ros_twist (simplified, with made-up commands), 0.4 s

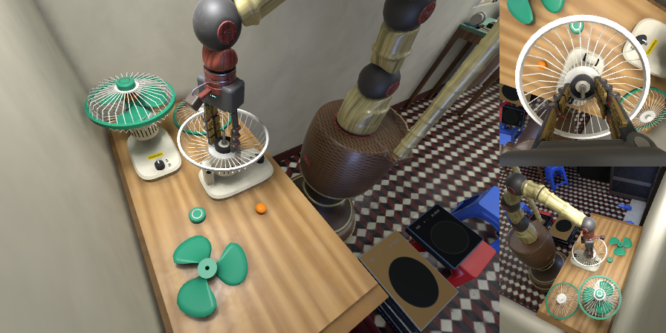R 603 118 188, -1 -1 -100, 63 -78 0, 52. Camera 691 545 614, -23 -59 -78, -95 30 5

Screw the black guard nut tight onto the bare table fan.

twist: {linear: {x: 0.000, y: 0.000, z: 0.001}, angular: {x: 0.00, y: 0.00, z: -0.31}}
gripper: {position: 0.048}
